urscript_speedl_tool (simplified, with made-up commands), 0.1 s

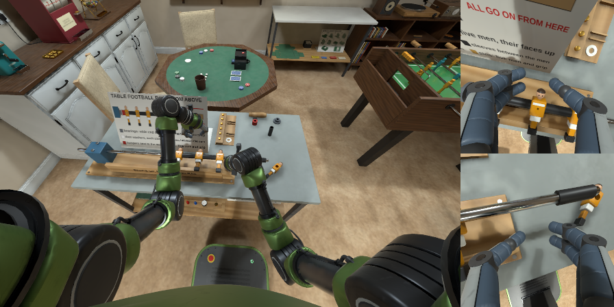R 56 668 387, 30 88 37, 95 -23 -22, 34, tips 0 -26 146, 12 25 147, -12 25 147. L -164 597 530, -5 96 29, 100 3 6, 34, tips 0 26 145, 12 -25 146, -12 -25 146. Base. Camera 1543, 0 82 57, 100 0 0

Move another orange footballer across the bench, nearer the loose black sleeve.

right: speedl(in_tool([0.006, 0.182, 0.074, 0.29, -0.43, 0.87]), a=5)
right: rq_move(186)
right: set_thumb([0.000, 0.000, 0.000])
right: set_index([0.000, 0.000, 0.000])
right: set_middle([0.000, 0.000, 0.000])
left: speedl(in_tool([-0.072, -0.024, -0.084, 0.04, 0.27, -0.03]), a=5)
left: rq_move(186)
left: set_thumb([0.000, 0.000, 0.000])
left: set_index([0.000, 0.000, 0.000])
left: set_middle([0.000, 0.000, 0.000])
set_base([0.000, 0.000, 0.00])
